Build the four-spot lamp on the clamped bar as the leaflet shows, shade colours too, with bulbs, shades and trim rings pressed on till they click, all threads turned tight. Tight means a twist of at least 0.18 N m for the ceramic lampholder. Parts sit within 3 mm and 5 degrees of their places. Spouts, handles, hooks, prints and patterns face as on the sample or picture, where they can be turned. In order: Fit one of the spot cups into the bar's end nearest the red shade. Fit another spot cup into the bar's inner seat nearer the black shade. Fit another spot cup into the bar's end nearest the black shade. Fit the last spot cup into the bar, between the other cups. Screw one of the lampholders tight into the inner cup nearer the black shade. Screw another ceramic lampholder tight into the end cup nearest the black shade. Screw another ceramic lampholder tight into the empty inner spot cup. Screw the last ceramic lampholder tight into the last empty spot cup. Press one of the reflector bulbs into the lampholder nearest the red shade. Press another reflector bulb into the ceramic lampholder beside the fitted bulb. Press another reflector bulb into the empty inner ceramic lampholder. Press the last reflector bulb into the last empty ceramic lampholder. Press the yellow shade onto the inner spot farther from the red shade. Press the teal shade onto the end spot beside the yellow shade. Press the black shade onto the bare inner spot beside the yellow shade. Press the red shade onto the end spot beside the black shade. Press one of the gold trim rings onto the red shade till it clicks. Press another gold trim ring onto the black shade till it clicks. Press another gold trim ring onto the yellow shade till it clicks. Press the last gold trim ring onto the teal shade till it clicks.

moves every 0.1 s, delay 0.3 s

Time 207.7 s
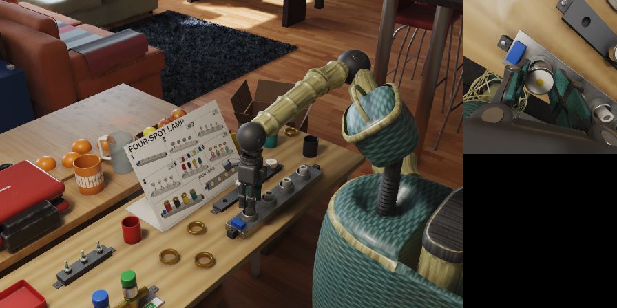C533 R515756584500600501537499593044e602679665

hold
hold
R500502499499500500516
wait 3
R500493500
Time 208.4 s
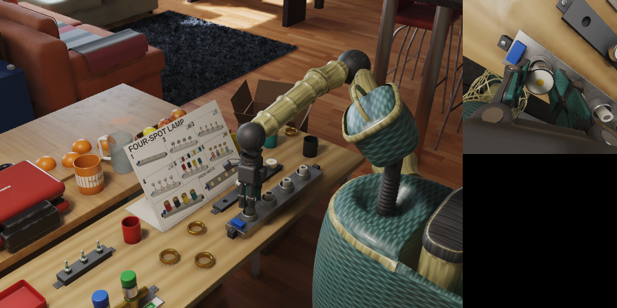C533 R515756584499600501537500593052e602679665

R500483500
R499475504500500500505e507492497
R498473510500501500500e511495499
R496480522500502500500e514501502
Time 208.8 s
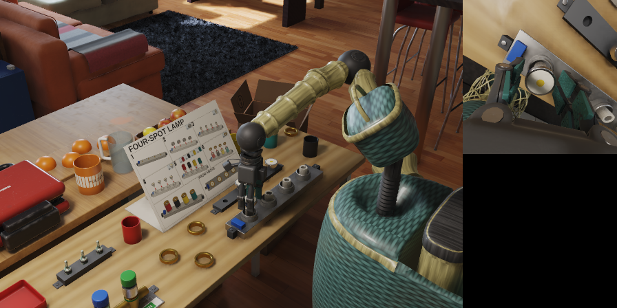C533 R515754584500600500537500593060e603678665

R495494535500502499500e517509507
R493505545500503499500e518515510
R492513549500503500500e517519511
R492517547501503500500e515518510
